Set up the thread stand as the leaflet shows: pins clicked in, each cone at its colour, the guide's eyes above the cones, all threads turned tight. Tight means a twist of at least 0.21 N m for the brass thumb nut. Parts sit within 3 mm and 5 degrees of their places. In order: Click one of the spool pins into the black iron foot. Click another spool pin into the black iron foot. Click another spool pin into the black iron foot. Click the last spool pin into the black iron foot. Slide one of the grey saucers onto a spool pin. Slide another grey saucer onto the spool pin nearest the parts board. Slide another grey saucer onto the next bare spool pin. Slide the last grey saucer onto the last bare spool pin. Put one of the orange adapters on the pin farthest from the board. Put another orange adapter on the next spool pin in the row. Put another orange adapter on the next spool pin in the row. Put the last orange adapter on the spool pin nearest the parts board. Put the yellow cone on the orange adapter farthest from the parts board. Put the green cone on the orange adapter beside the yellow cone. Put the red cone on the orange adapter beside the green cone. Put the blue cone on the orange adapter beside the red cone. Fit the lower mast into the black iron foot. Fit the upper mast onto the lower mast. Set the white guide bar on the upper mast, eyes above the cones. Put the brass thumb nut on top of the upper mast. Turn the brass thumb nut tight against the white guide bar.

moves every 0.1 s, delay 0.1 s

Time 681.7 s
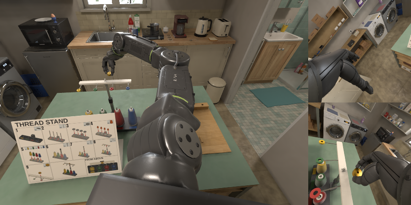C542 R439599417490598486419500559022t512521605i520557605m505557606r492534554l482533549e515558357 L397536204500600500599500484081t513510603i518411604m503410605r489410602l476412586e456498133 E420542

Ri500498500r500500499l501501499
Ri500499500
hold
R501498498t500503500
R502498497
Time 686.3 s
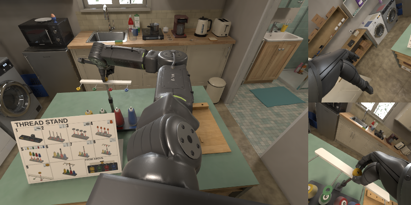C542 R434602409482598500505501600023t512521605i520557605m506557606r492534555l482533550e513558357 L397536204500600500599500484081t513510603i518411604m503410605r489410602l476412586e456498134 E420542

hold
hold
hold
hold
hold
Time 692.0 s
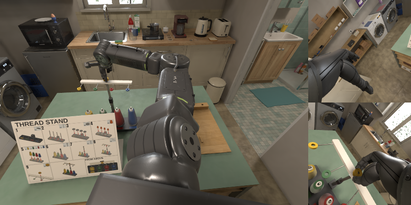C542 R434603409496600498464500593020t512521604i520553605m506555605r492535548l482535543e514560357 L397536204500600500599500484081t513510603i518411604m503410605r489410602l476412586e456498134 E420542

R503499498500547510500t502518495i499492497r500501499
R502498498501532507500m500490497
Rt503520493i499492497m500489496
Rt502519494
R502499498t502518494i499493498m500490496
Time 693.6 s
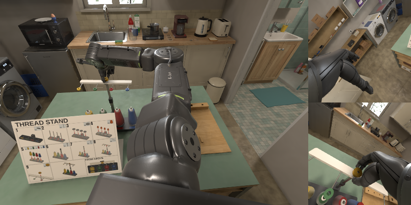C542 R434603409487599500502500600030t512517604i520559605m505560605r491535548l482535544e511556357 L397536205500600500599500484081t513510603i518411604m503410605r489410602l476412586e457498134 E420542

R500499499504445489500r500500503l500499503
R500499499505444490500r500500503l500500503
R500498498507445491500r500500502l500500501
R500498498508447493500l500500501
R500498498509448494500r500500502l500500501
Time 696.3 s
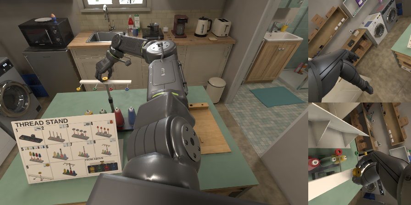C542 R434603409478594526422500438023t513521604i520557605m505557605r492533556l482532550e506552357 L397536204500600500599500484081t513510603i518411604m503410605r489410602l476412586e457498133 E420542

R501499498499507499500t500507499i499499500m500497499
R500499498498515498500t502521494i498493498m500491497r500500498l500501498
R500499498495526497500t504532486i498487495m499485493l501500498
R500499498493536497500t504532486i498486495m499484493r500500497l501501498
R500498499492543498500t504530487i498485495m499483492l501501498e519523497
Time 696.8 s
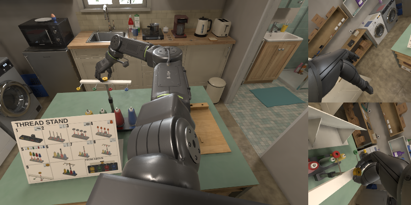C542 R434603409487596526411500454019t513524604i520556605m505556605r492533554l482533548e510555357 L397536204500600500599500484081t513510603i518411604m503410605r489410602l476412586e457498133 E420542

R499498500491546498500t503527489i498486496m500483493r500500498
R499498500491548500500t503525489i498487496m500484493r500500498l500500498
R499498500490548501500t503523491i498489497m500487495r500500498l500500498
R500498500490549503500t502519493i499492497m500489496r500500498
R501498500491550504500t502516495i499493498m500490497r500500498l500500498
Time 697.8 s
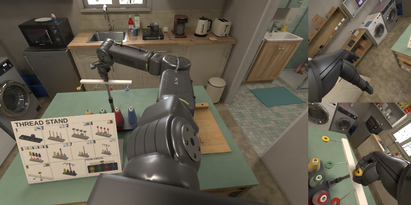C542 R434603409500600501442500581020t512523604i520555605m506556605r492534548l482535543e516562356 L397536204500600500599500484081t513510603i518411604m503410605r489410602l476412586e457498134 E420542

R502499498497556512500i499492498
R503499498499553511500
R503499497500547510500m500489496r499501499
R502499498501532507500t502520493
Rt502519494i499493498
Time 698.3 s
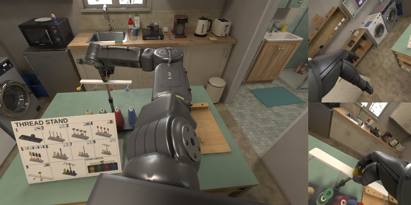C542 R434603409485599503514500599019t513523604i520555605m505555605r491535547l482535543e510556357 L397536204500600500599500484081t513510603i518411604m503410605r489410602l476412586e457498134 E420542

R501499498500506501500
hold
Rt502518495m500490497r500501500
Rt501517495i499494498
Rt501509498i499497499m500495499
R501499499t500500499i499500500m500499500r500499500
Rt500499500i500501500m500501500
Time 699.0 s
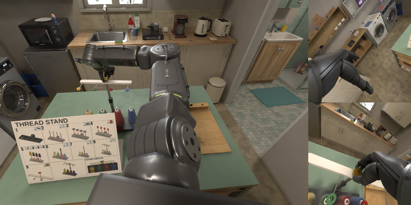C542 R434603409484599504523500597020t513523604i520555605m505556605r491536547l482535543e508553357 L397536205500600500599500484081t513510603i518411604m503410605r489410602l476412586e457498134 E420542

R501499499500499500500t500499500i500502500m500502500
R501499499500494499500t500499500i500502500m500502500
R501498499499484497500t500498500i500503500m500503500
R501498499499471494500t500495500i500505500m500505500r500500502l500499503
R501498499500458492500i500505500r500499503e517517499
R500499499502449490500t500497500r500499506l500499505
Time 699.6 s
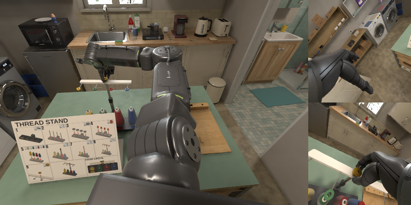C542 R434603409486599501508500600028t512519604i520559605m505560606r491535547l482535543e510556357 L397536205500600500599500484081t513510603i518411604m503410605r489410602l476412586e457498134 E420542

R500499500504445489500r500499505
R500498499505444490500l500500501
R500498499507445491500r500500502l500500501
R500499498508447493500r500500502l500500501
R500499498509448494500
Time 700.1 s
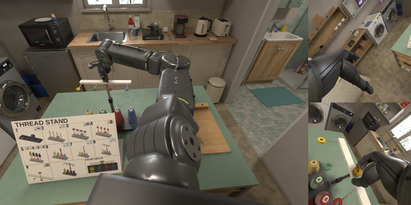C542 R434603409502600501436501577034t512516604i520562605m505563606r491534554l481534548e516562356 L397536204500600500599500484081t513510603i518411604m503410605r489410602l476412586e456498133 E420542

R501499497510449495500l501500501
R501498497510449496500
R502499497511450498500
R502499498510451500500l500500501
R503499498510452501500
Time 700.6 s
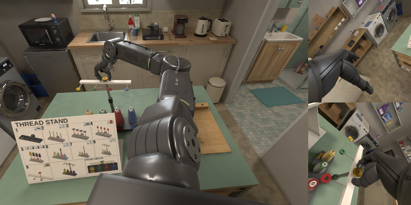C542 R434603409503598517401500512034t512516604i520562605m505563606r491534555l482533549e516563356 L397536204500600500599500484081t513510603i518411604m503410605r489410602l476412586e456498133 E420542

R503499498510453502500l500499501
R503499498509457503500
R503498498508462504500
R502497499506472504500e480475503
hold
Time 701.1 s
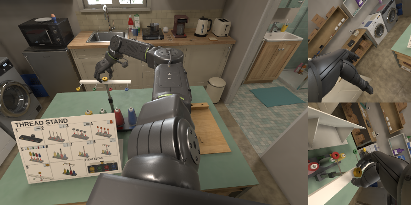C542 R434604409485595527414500449034t512516604i520562605m505563606r491534555l482533550e510555357 L397536204500600500599500484081t513510603i518411604m503410605r489410602l476412586e456498133 E420542

R501498498501493501500
hold
hold
hold
hold
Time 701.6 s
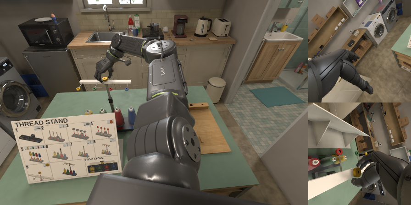C542 R434603409479594526422500437034t512516604i520562605m505563606r491534555l482533550e506551357 L397536204500600500599500484081t513510603i518411604m503410605r489410602l476412586e457498133 E420542

hold
Rt500505500i500496500m500494500
hold
Rt500505500i500495500m500494500
R502499498500501500500t500504500i500495500m500496500
Rt500504500
R501499498500502500500t501506499m500496499
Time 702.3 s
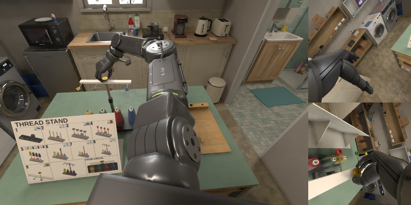C542 R434603409479594526422500437023t512521604i520557605m505557606r491534555l482533550e506551357 L397536204500600500599500484081t513510603i518411604m503410605r489410602l476412586e457498133 E420542

R501499498499507499500t502519494i499493498m500491496r500500498l500500498
R501499498498515498500t503530488i498487495m500485493l501500498
R500499498495526497500t503527489r500500497
R499499498493536497500i498487496m499485494l501501498e520525497
R499498499492543498500t503525491i498488497r500500498
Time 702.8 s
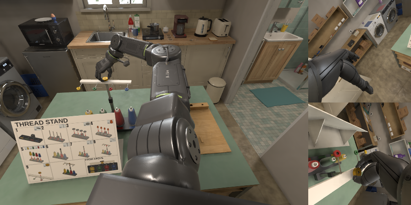C542 R434603409485595527414501450019t512523604i520555605m506555605r492534553l482533548e510555357 L397536204500600500599500484081t513510603i518411604m503410605r489410602l476412586e457498133 E420542

R500498500492546499500t503524491i498489497m499486494r500500498l500500498
R500498500491548500500t503521492i498490497m500488495r500500498l500500498
R500498500490549501500t502518494i499492497m500490496r500500498
R500498500490550503500t502515496i499494498m500491497r500500498l500500498
R501498500491550505500t502514496i499495498m500492497r500501498l500501498
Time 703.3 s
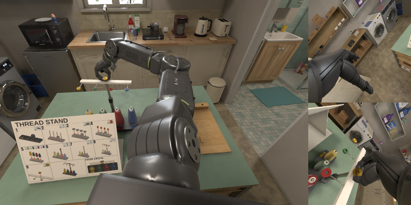C542 R434603409503598517401501513019t512523604i520555605m505555605r492534550l482533545e516563356 L397536204500600500599500484081t513510603i518411604m503410605r489410602l476412586e457498134 E420542

R501499500491551506500t502513497i499495499m500493498r500501498e501496500
R502499500492552507500
R502499499493553508500t502517495i499494498m499491497r500501499l500501499
R502499499494554510500i499493498
R502499499495556511500t502516495i499494498
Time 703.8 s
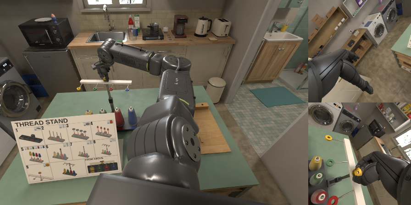C542 R434603409502600501436500577020t512522604i520555605m505555605r492535548l482534543e516562356 L397536204500600500599500484081t513510603i518411604m503410605r489410602l476412586e456498134 E420542

R502499498497556512500r500501499
R503499498499553511500t502517495i499493498
R503499497500547510500t502518494m500490497
R502499498501532507500
hold
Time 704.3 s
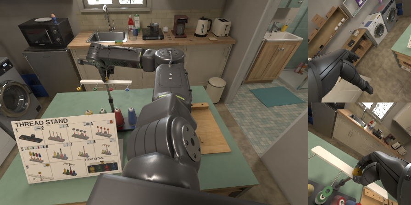C542 R434603409486599501508500600019t512523604i520555605m505555605r492536547l482535543e510556357 L397536205500600500599500484081t513510603i518411604m503410605r489410602l476412586e457498134 E420542

hold
hold
hold
hold
R501499498t501509498i499496499m500495498
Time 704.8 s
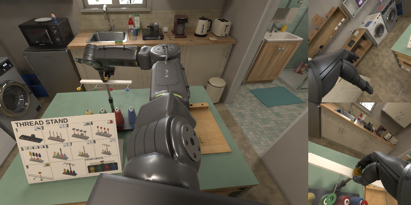C542 R434603409484599504523500597019t512523604i520555605m505555605r492536547l482535543e508554357 L397536205500600500599500484081t513510603i518411604m503410605r489410602l476412586e457498134 E420542

Rt500499500i500499500m500499500
Ri500501500m500501500
R501499499500498500500t500499500i500502500m500502500
R501499499499489498500t500499500i500503500m500502500
R501498499499478496500t500498500i500503500m500503500
R500498499500464493500t500495500i500505500m500505500r500500502l500499503
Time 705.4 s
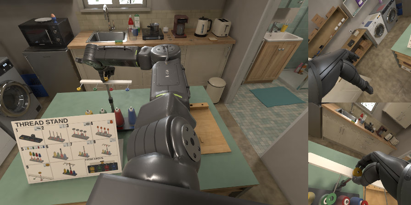C542 R434603409484599503519500598024t512521604i520557605m505558606r492536547l482535543e509554357 L397536205500600500599500484081t513510603i518411604m503410605r489410602l476412586e457498134 E420542

R500499500501453490500r500499503e516516498
R499499500503446489500r500498506l501498505
R500499499504444489500l500500503
R500498498506445491500r500500503l500500502
R500498498507446492500r500500502l500500501
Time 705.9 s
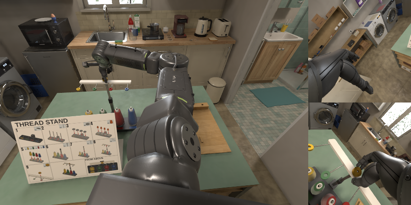C542 R434603409498600499456500590033t512516604i520562605m505563606r492534552l482533547e515561356 L397536204500600500599500484081t513510603i518411604m503410605r489410602l476412586e456498133 E420542

R500499498509447493500l500500501
R501499498510448494500r500500502l500500501
R501499497510449496500l500500501
R502499497510450497500r500500501l501499501
R502499497510451499500
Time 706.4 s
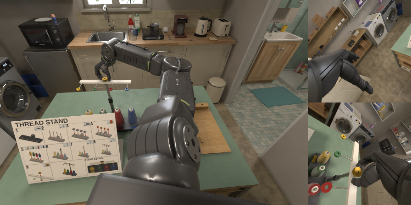C542 R434603409505599512406500533034t512516604i520562605m505563606r492534555l482534549e516563356 L397536204500600500599500484081t513510603i518411604m503410605r489410602l476412586e456498133 E420542

R503499498511452500500
R503499498510453502500
R503499498510455503500
R503499498508459504500
R503498498507466504500e478469503
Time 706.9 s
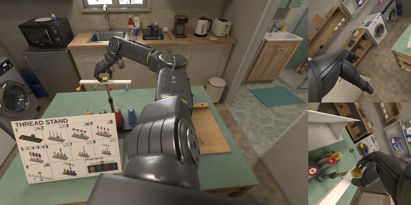C542 R434604409491596526406500465034t512516604i520562605m505563606r492534555l482533550e512560357 L397536204500600500599500484081t513510603i518411604m503410605r489410602l476412586e456498133 E420542

R502497499505478503500
hold
R501497498501496501500
hold
hold
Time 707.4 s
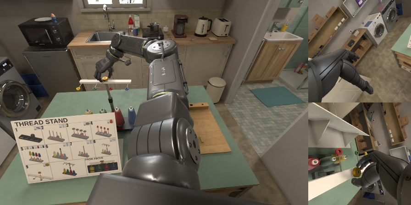C542 R434603409478594527422500437034t512516604i520562605m505563606r492534555l482533550e507551357 L397535204500600500599500484081t513510603i518411604m503410605r489410602l476412586e457498134 E420542

hold
hold
Rt500503500i500498500m501497500
Rt500505500i500495500m501495500
R502499498m500494500
R502499498500501500500t500504500i500495500m500494500
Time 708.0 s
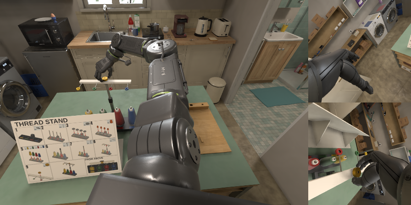C542 R434602409478594527422500437027t512519604i520559605m506559606r492534555l482533550e506551357 L397535204500600500599500484081t513510603i518411604m503410605r489410602l476412586e457498133 E420542

Rt500504500i500496500
R501499498499502500500t501500500i499500500m500499499
R501500498498507499500t501513496i499495498m500494497r500500499l500500499
R501500498497513498500t503526491i498489497m499488495r500500497l500500498
R500499497496524497500t504532486i498484495m499484493
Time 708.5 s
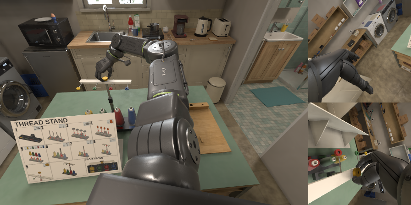C542 R434603409480594526419500441021t512522604i519556605m505556605r492534555l482533549e507551357 L397535204500600500599500484081t513510603i518411604m503410605r489410602l476412586e457498134 E420542

R499498498494533497500l501500498
R499498499493542498500t504531486i498484494m500483492r500500498l501500498
R499498501491546498500t503529488i499485495m500484493r500500498
R500498501491549499500t503526490i499487496m499485494r500500498l500500498
R500498501490550501500t503522492i499489497m498488496r500500498l500500498e509503498
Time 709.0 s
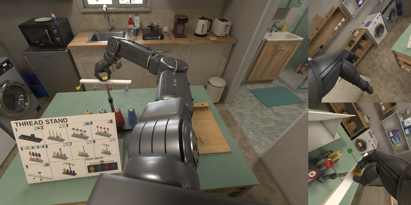C542 R434603409498598522401500489019t512523604i520554605m507555605r492534551l483533546e513564356 L397535204500600500599500484081t513510603i518411604m503410605r489410602l476412586e456498134 E420542

R501498500490551503500t503518494i498493498m499490497r499500498
R501499500490551504500t502514496i499494498m500492497r499500498l500501498
R502499499491552506500t502511497i499495498m500493498r500501498
R502499499492553507500t502510498i499496499m499494499
R502499499493554509500t502511497m499493498r500501499l500501499
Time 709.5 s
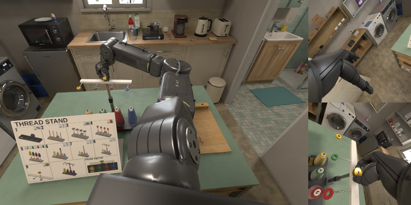C542 R434603409504600506420500560020t512522604i520554605m506555605r492534548l482534543e516565356 L397535205500600500599500484081t513510603i518411604m503410605r489410602l476412586e457498134 E420542

R502499499494555510500t503516495i499494498m499491497
R502499499495556511500i499493498r499501499
R502499498497556512500t502517495l500501500
R502499498499553512500t502519494i498492497m500490496r500501499
R502499498500547510500i498491497m500489496
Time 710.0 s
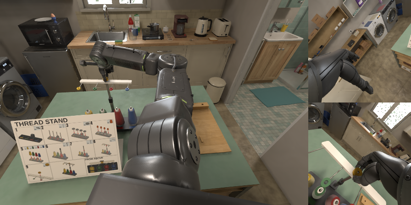C542 R434603409491600499487500599019t513523604i520555605m505555605r491535547l482535543e513561357 L397535205500600500599500484081t513510603i518411604m503410605r489410602l476412586e457498134 E420542

R502499498500532507500
Rt502520493
hold
hold
Rt502520494
